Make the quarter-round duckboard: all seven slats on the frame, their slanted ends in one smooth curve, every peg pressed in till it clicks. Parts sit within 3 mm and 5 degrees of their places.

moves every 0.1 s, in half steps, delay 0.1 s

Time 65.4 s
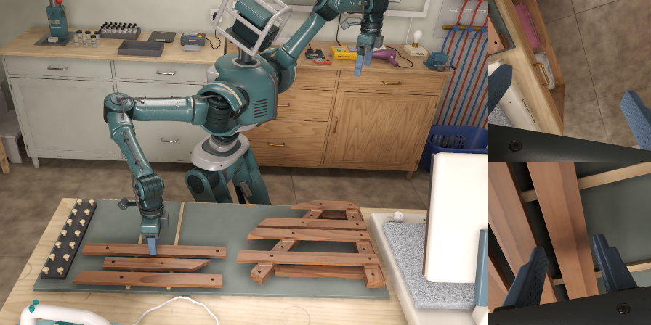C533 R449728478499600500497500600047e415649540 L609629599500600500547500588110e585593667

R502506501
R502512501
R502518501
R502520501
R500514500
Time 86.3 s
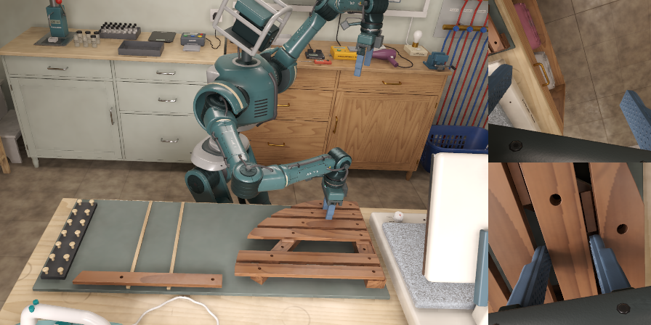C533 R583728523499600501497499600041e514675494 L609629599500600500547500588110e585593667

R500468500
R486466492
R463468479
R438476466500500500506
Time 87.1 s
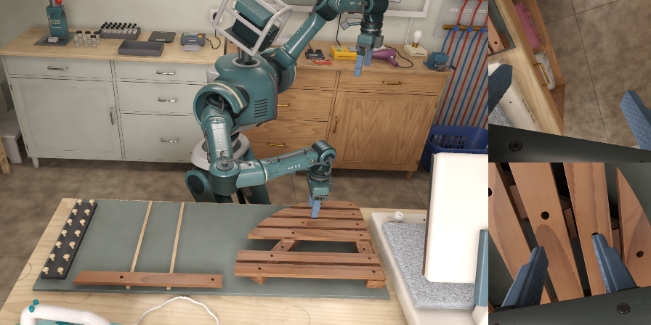C533 R566718514500600500498500600047e496669489 L609629599500600500547500588110e585593667

R407500450
R407500450
R406500448
R406502448
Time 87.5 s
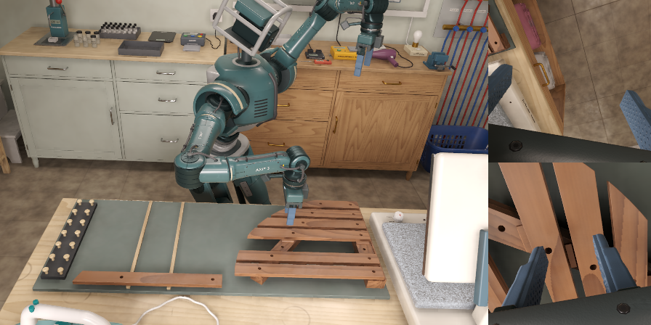C533 R546717503500600500498500600047e472664489 L609629599500600500547500588110e585593667

R406500448
R407500450
R406500448
R407502447
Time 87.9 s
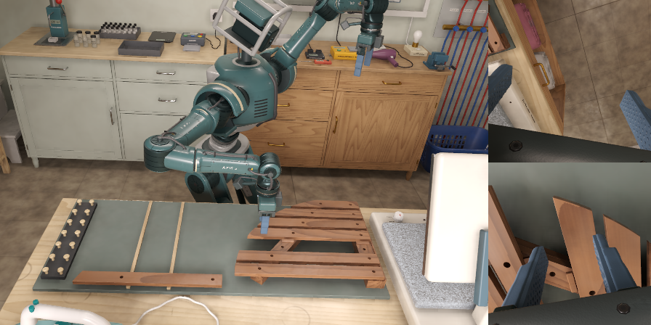C533 R526717492500600500497500600047e451656497 L609629599500600500547500588110e585593667

R407500447e433474549
R406500448
R407500450
R406500448
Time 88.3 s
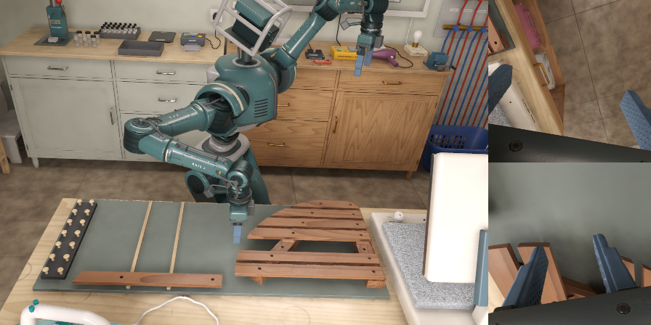C533 R506717481500600500497500600047e437650507 L609629599500600500547500588110e585593667

R407500447
R406502448
R406506448e478494528
R407512450e484500520
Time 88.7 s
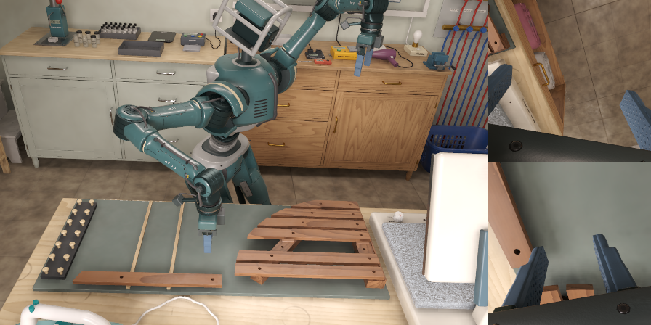C533 R486718470499600501497499600047e429645516 L609629599500600500547500588110e585593667

R408518448e489502514
R410524449e493502509
R413528452e497510500
R424530458
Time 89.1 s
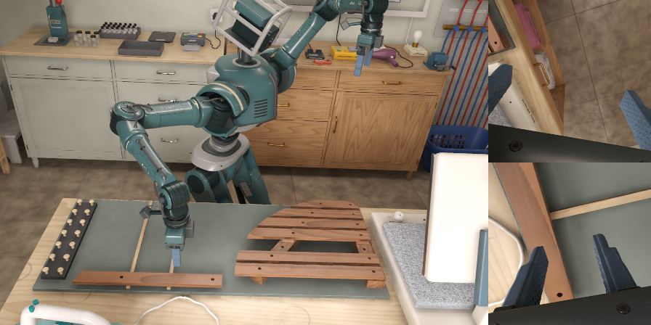C533 R466721459499600501497499600047e426645519 L609629599500600500547500588110e585594667

R438528466
R456522475
R472514483
R485508490
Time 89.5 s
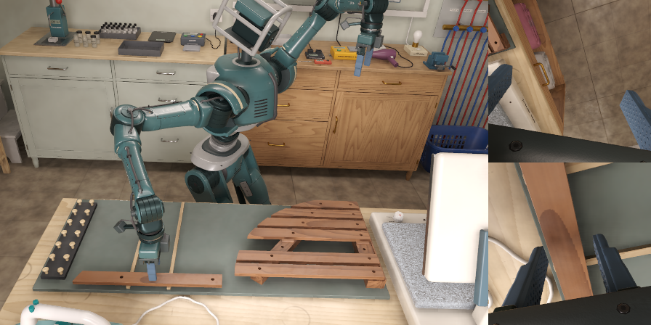C533 R453727452499600501497499600047e427648518 L609629599500600500547500588110e585593667

R494504495
R498502499
hold
hold
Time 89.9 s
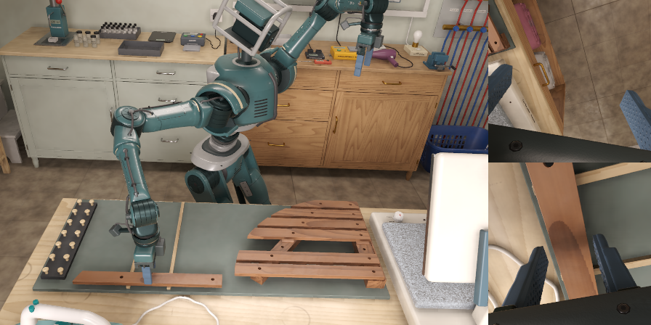C533 R451728451499600500497500600047e427648518 L609629599500600500547500588110e585593667

hold
R497508500
R497516500
R500520500
R501518498
R500514500
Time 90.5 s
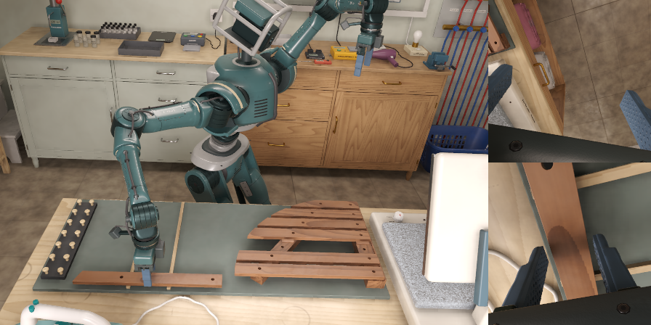C533 R450731451499600500497499600047e428649517 L609629599500600500547500588110e585593667

R502508501
hold
hold
R500500500500500500488
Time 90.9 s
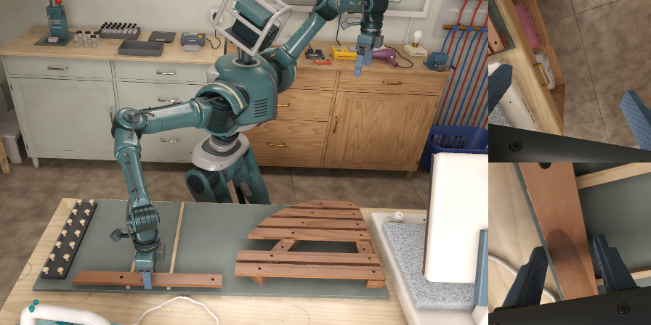C533 R450733451499600500497500600047e428649517 L609629599500600500547500588110e585593667

hold
hold
hold
hold
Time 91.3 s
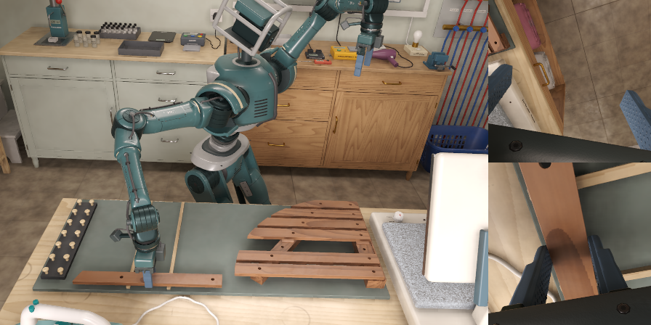C533 R450733451499600500497500600038e428649517 L609629599500600500547500588110e585593667

hold
R500490500
R498478499
R498466499
R502458501
R518448506
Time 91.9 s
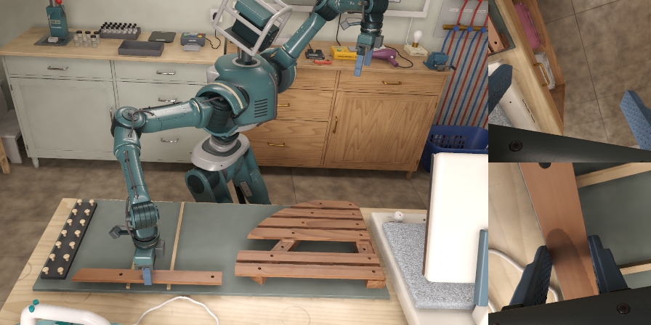C533 R450729451499600500497499600038e427648517 L609629599500600500547500588110e585593667

R538444513
R565452521
R589464527
R602480529
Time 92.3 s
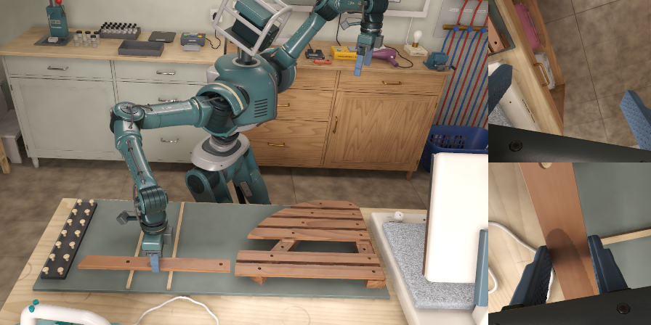C533 R458718453499600500498500600038e427645519 L609629599500600500547500588110e585593667

R603490531
R605496532
R605498532e527520465
R604500533
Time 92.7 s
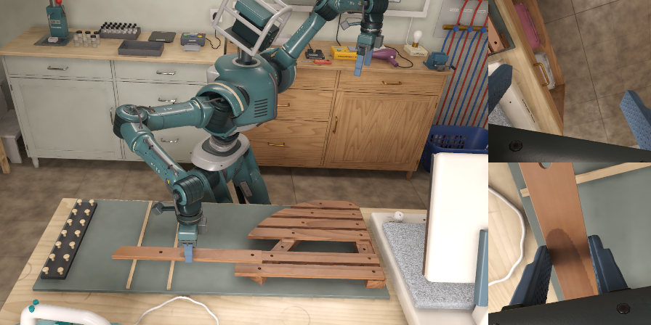C533 R480715459499600500498500600038e431646514 L609629599500600500547500588110e585593667

R605500532
R604500533
R605500532
R605500532
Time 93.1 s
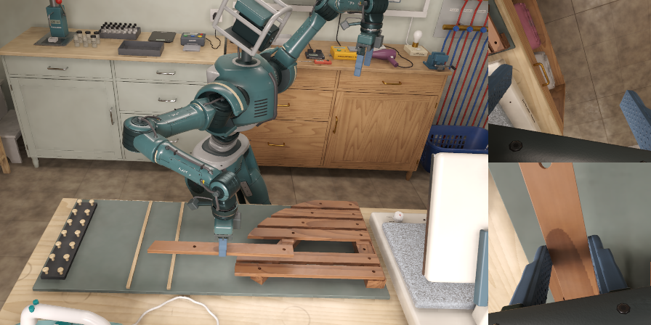C533 R502715466499600500498500600038e439650505 L609629599500600500547500588110e585593667

R605500532
R605500532
R605502532
R605508532
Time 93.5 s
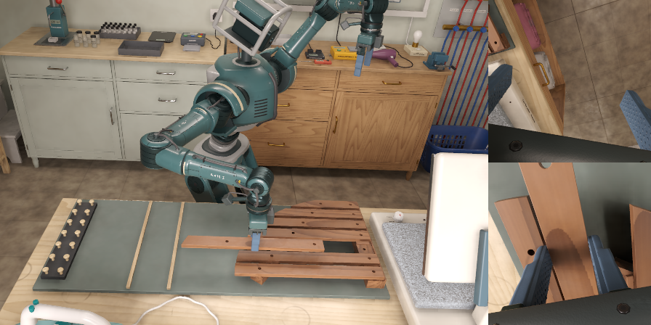C533 R524716473499600500498500600038e453657496 L609629599500600500547500588110e585593667

R603512531
R602516532
R596518530
R583518524
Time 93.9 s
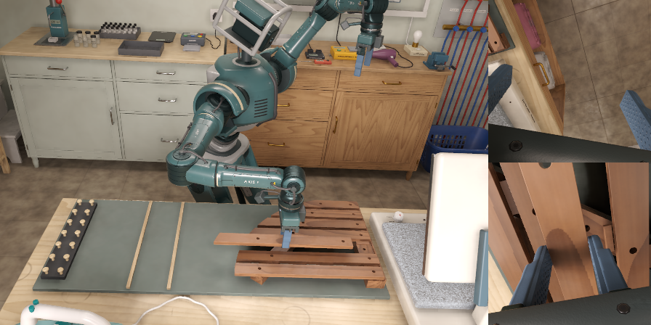C533 R546718480499600501498499600038e472665489 L609629599500600500547500588110e585593667

R564516520e562510496
R543512513e540502498
R527506508e526504500
R513504506
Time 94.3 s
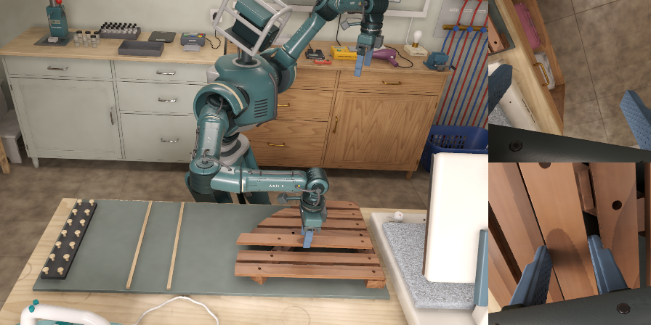C533 R561722484499600500498500600038e486668488 L610629599500600500547500588110e585593667

R506502502
hold
hold
hold
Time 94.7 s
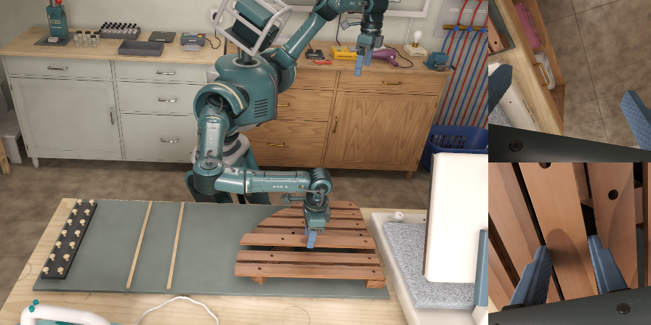C533 R563723485499600500498499600038e488669488 L609629599500600500547500588110e585593667

R500506500
R501514498
R501520498
R500520500
R502516501
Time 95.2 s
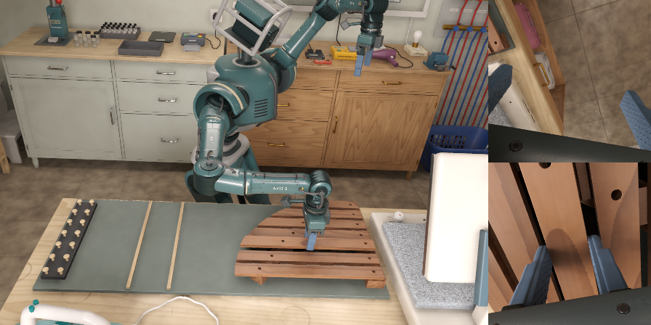C533 R563725484499600501498499600038e488669488 L609629599500600500547500588110e585593667

R502510501
R502506501
R500504500
R500502500
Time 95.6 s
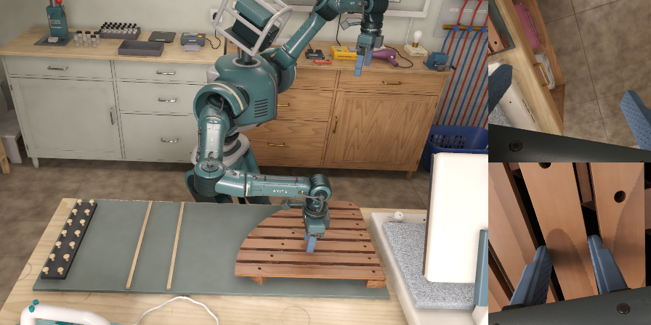C533 R563728485499600500498499600038e488670488 L609629599500600500547500588110e585593667

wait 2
R500504500500500500503
hold
R500498500
R500484500
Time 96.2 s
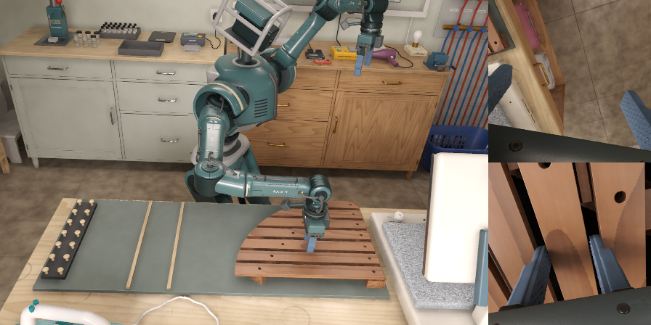C533 R563728485499600500498499600041e488670488 L609629599500600500547500588110e585593667

R500474500
R500466500
R485466496500506500500
R458468492500518500500
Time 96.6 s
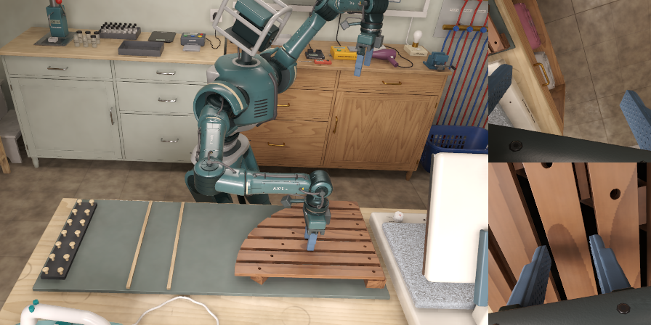C533 R563724485499600501498499600041e488669488 L609629599500600500547500588110e585593667

R430476488501528498483
R408484484501538498500
R398492481500542497500
R394498480500544497500
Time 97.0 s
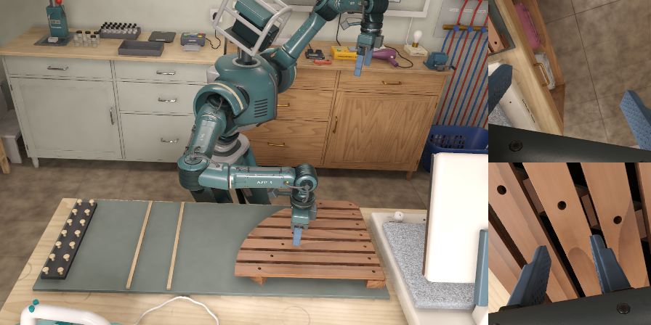C533 R550718482500600501517499599041e475665489 L609629599500600500547500588110e585593667

R392500481500544497500
R394500480498544499500
R394500480500544500500
R394500480500544500500
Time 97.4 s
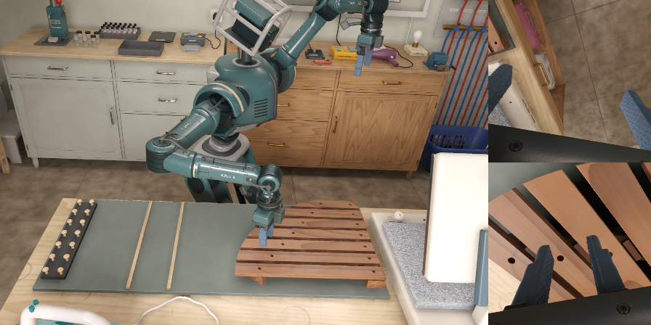C533 R527718478502600499547500588030e453657496 L609629599500600500547500588110e585593667

R394500480498544499500e421460558
R394500480498544499500e430466559
R394500480498544499500e440468560
R394500480498546499500e447470560
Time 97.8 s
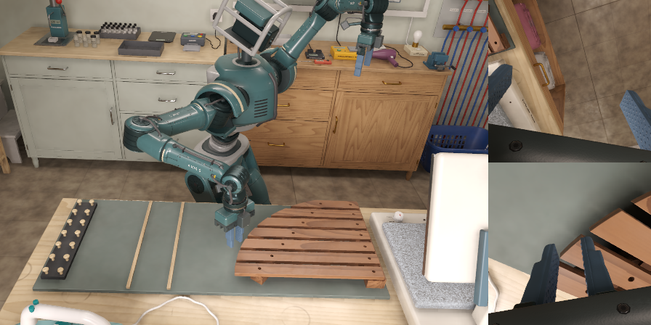C533 R505718474502600497573500568024e436648508 L609629599500600500547500588110e585593667

R394500480498544499500e452474561
R394500480498544499500e459478559
R392500478497544500500e465482554
R392500478497544500500
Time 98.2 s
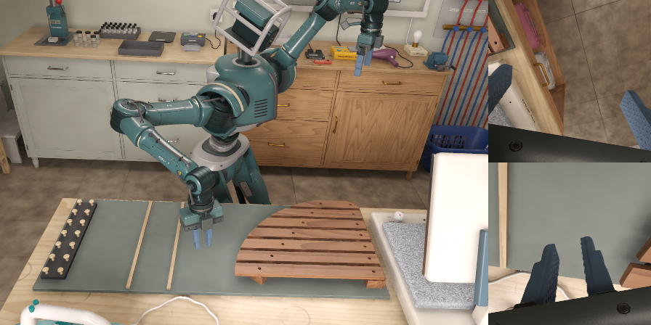C533 R482717470502600495591500541024e426642521 L609629599500600500547500588110e585593667

R394500480497544500500
R392500481497544500500
R394500480497544500500
R392500478497544500500
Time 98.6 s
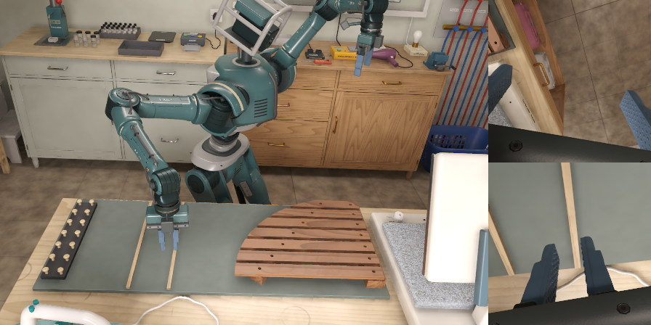C533 R459717465500600492600501509024e421639531 L609629599500600500547500588110e585593667

R392500478499544502500
R391500480499544502500
R391500480497544500500e494510508
R391502480496544502500e495514503
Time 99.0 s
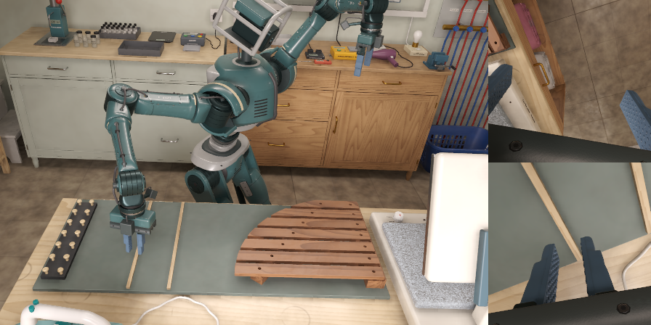C533 R436717461497600491597501477024e419639535 L609629599500600500547500588110e585593667

R394508480498544503500e499514494
R396514479498544503500e502518484
R395518481498542503500
R397522482498542503500
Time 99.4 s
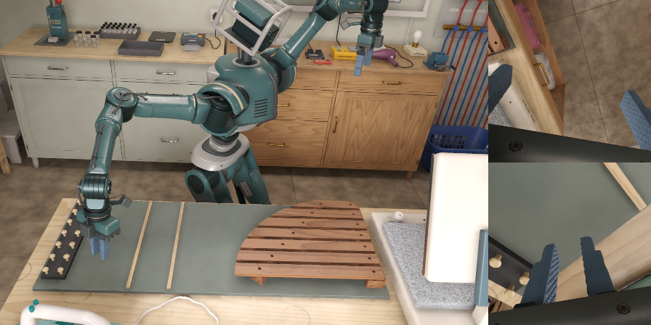C533 R413718457493599491585501447024e418642534 L609629599500600500547500588110e585593667

R408524484499538502500
R426524485499530502500
R447520489499520502500
R467512494499514502500
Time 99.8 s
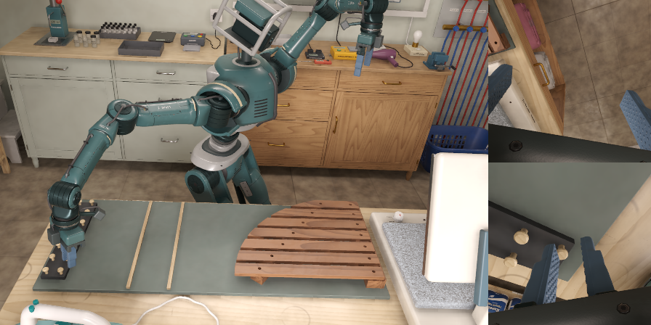C533 R394723454490599492567501426024e420650528 L609629599500600500547500588110e585593667

R481506495499508502500
R490504497
hold
hold
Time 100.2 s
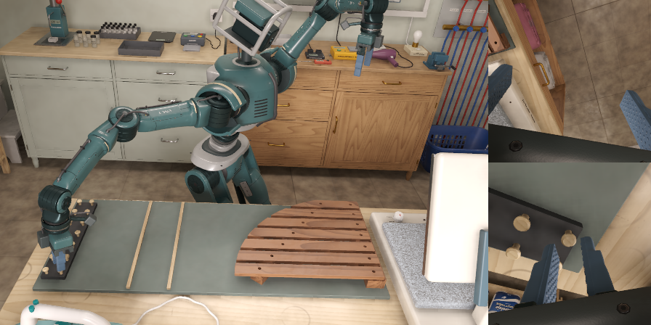C533 R388725453489599492562501421024e422653525 L609629599500600500547500588110e585593667

hold
hold
R500508500
R500516500502502501500
R501520498
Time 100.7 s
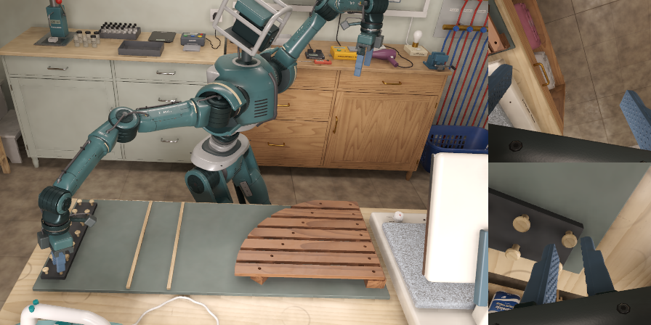C533 R388726453488599492562501421024e422653525 L609629599500600500547500588110e585593667

R501518498500500500500
R500512500
R499506502
hold
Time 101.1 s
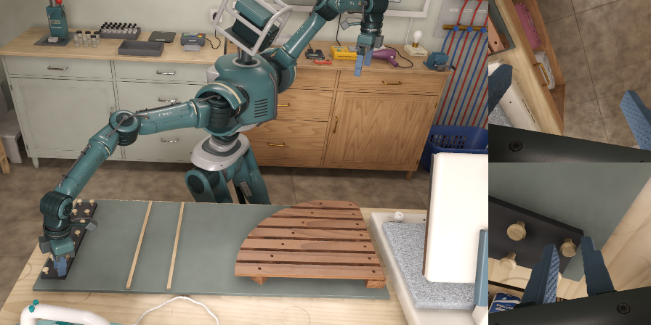C533 R388729452488599492561501421024e422655524 L609629599500600500547500588110e585593667

hold
R500500500500500500476
hold
hold
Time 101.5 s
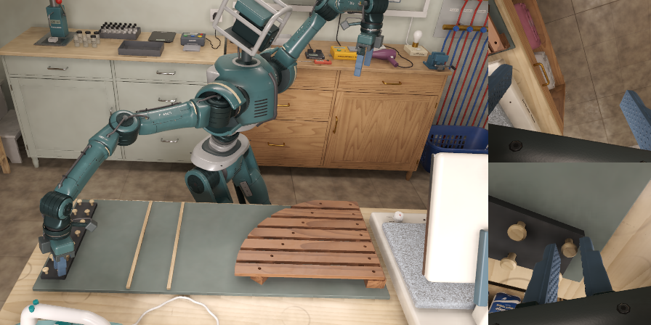C533 R388729453488599492561501421017e422655524 L609629599500600500547500588110e585593667

hold
hold
hold
R500488500
R500474500
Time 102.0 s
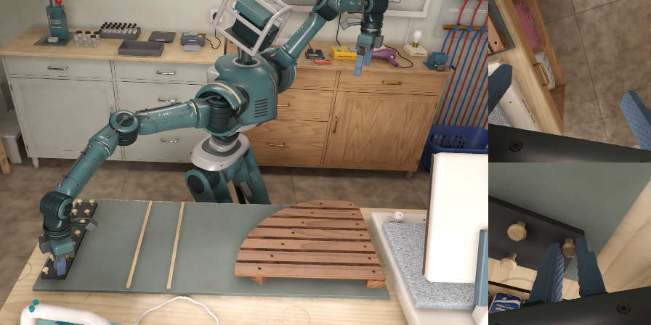C533 R388729453488599492561501421015e422655524 L609629599500600500547500588110e585593667

R500464500
R503460500
R517452501500496500500
R536446500500490500500
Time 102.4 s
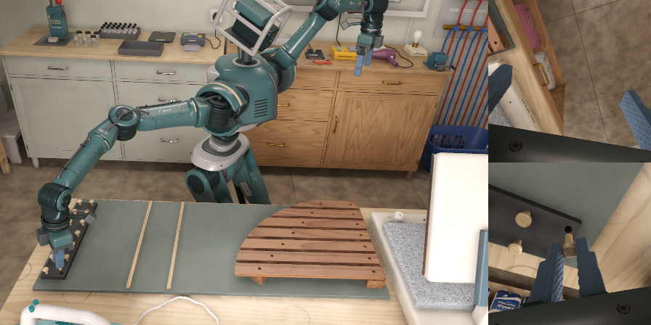C533 R389721453488599492562501421015e422651525 L609629599500600500547500588110e585593667

R563450504500482500500
R589460504500478500500
R603476505500474500500
R607490503501472498500
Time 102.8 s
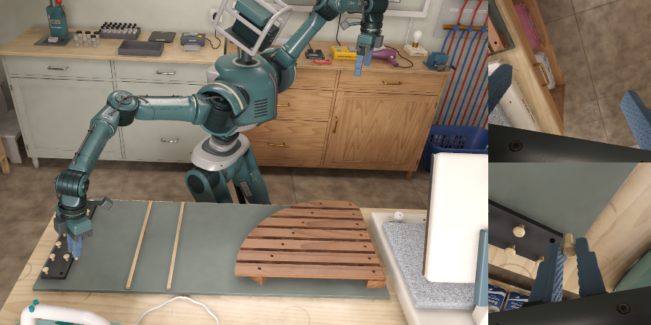C533 R404712453488599491572502430015e420643531 L609629599500600500547500588110e585593667

R607496503501472498500
R609500504501472498500
R607500506500472497500
R609500504500472497500
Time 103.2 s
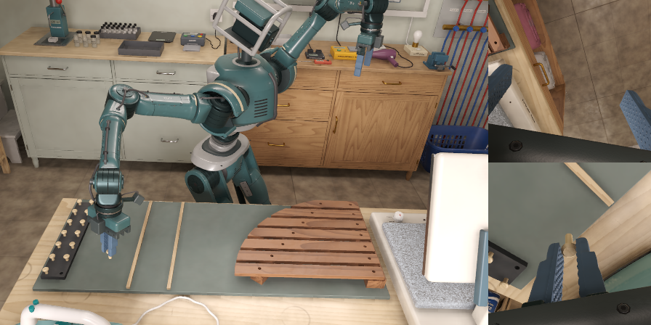C533 R427711454491599489585502447015e420638532 L609629599500600500547500588110e585593667

R607500503500472500500
R609502504500472500500
R607502506501472498500
R606500505501472498500
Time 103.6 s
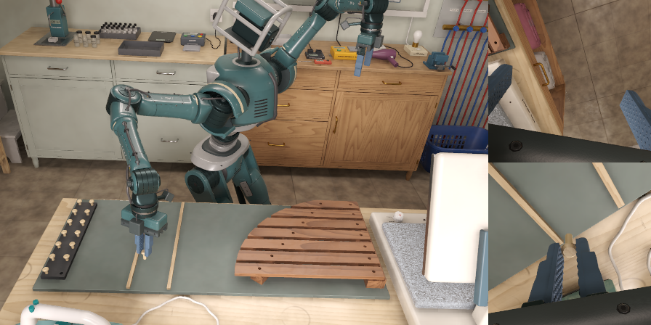C533 R450712455494599488594502465015e423637529 L609629599500600500547500588110e585593667

R607500503500472500500
R609500504500472500500
R607500506500472500500
R607502506501472498500
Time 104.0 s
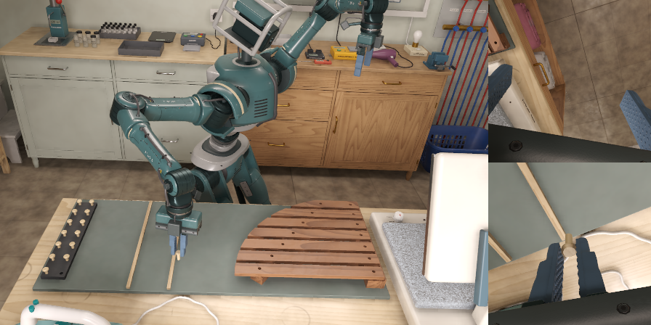C533 R473712456496599487599502485015e427638521 L609629599500600500547500588110e585593667

R607504506501472498500
R609504504500470500500
R607508503498470499500
R606512505498472499500
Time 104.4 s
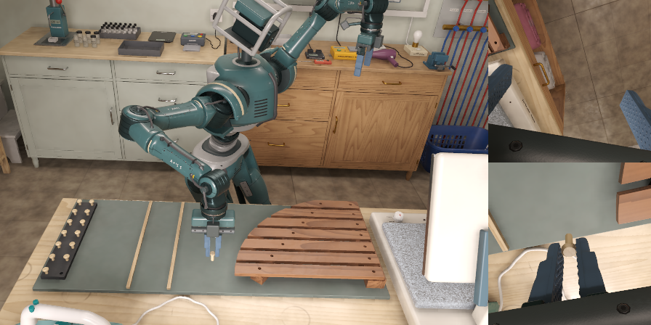C533 R496713457499599487600501507015e435643510 L609629599500600500547500588110e585593667

R605516506500474500500
R600518505500474500500
R583518504500478500500
R564516502500484500500
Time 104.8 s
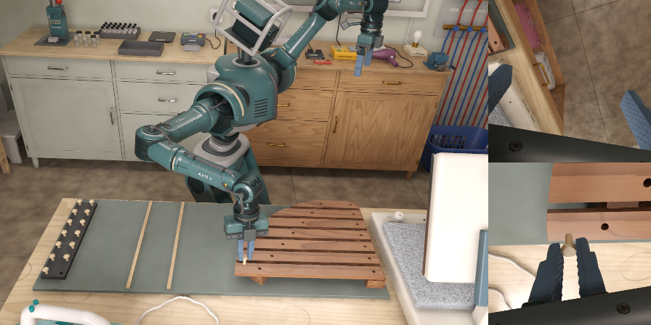C533 R517716458502599488597501526015e447652499 L609629599500600500547500588110e585593667

R543512501500488500500
R527508501498492499500
R514502501
hold
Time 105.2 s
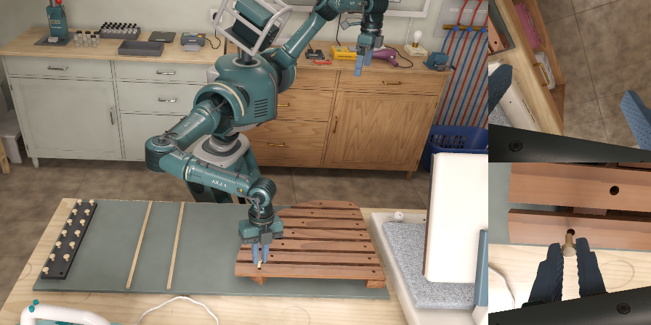C533 R526719458503599487594501533015e454657495 L609629599500600500547500588110e585593667

R500500500
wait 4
R500502500
R500506500
R500508500
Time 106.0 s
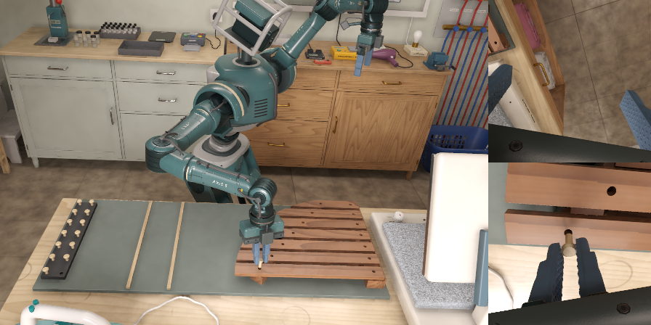C533 R526719458504599487594501533015e455658495 L609629599500600500547500588110e585593667

R500510500
R500512500
R500510500
R500506500
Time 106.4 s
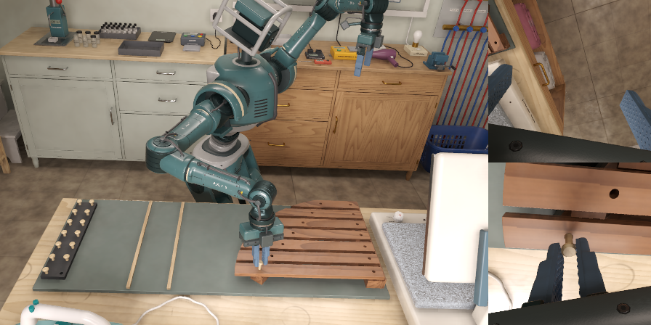C533 R526721458503599487594501533015e455658495 L609629599500600500547500588110e585593667

hold
hold
hold
R500504500
R500510500
